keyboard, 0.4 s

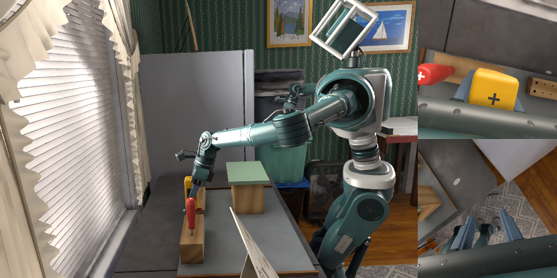R 397 332 1645, -34 93 -12, 37 25 90, 44. L -79 433 965, -37 93 0, 0 0 100, 42. Base. Camera 1351, -1 23 97, 100 4 0

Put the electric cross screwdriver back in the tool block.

L> f6 z24
